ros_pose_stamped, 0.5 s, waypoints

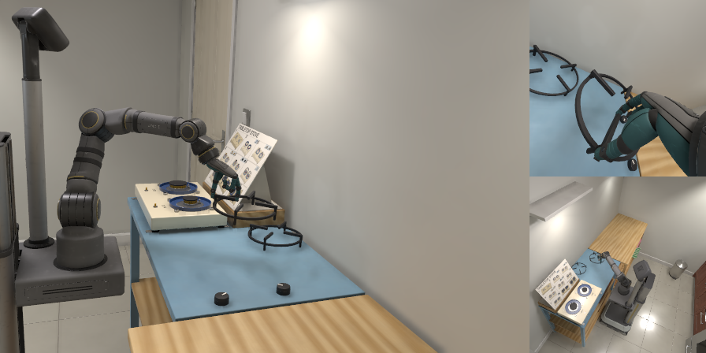R 462 -112 205, 0 0 -100, 81 -59 0, 43, tips 12 0 105, 13 73 106, 5 37 53. Base. Camera 44 -1400 605, 37 90 -24, 93 -37 7
pose: {position: {x: 0.4619, y: -0.1121, z: 0.2051}, orientation: {x: 0.892, y: 0.452, z: 0.001, w: 0.001}}
gripper: {position: 0.0426}
thumb: {thumb_x: 0.0122, thumb_y: 0.0001, thumb_z: 0.1053}
index: {index_x: 0.0132, index_y: 0.0732, index_z: 0.1057}
middle: {middle_x: 0.0050, middle_y: 0.0374, middle_z: 0.0530}
base: {forward: 0.0000, left: 0.0000, turn_left: 0.000}

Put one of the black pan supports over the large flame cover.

pose: {position: {x: 0.4986, y: 0.0347, z: 0.2451}, orientation: {x: 0.813, y: 0.582, z: 0.004, w: 0.004}}
gripper: {position: 0.0276}
thumb: {thumb_x: 0.0151, thumb_y: 0.0311, thumb_z: 0.1033}
index: {index_x: 0.0156, index_y: 0.0416, index_z: 0.0996}
middle: {middle_x: 0.0050, middle_y: 0.0374, middle_z: 0.0529}
base: {forward: 0.0000, left: -0.0012, turn_left: 0.000}
